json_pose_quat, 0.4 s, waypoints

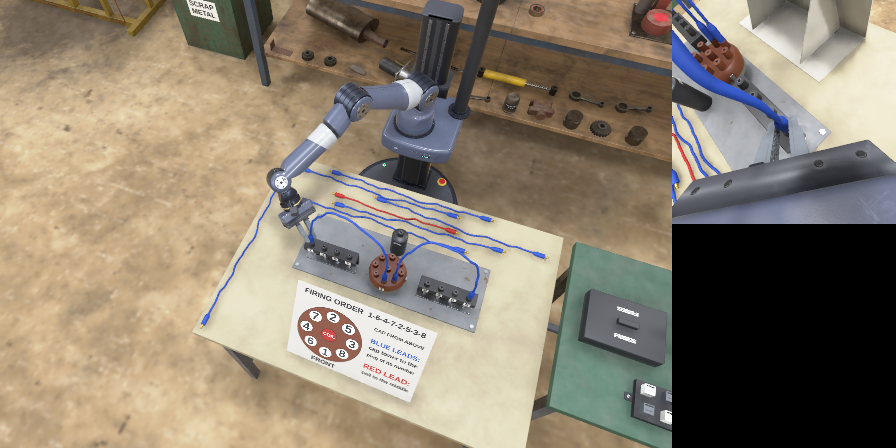R 698 -175 146, 33 56 -76, 86 -51 0, 15. Base. Camera 1329 211 1529, -45 -20 -87, -37 93 -3
{"arm": {"position": [0.698, -0.175, 0.146], "rotation": [0.171, -0.817, -0.462, -0.301], "gripper": 0.015}, "base": [0.000, 0.000, 0.000]}

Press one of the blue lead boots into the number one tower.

{"arm": {"position": [0.698, -0.176, 0.145], "gripper": 0.000}}
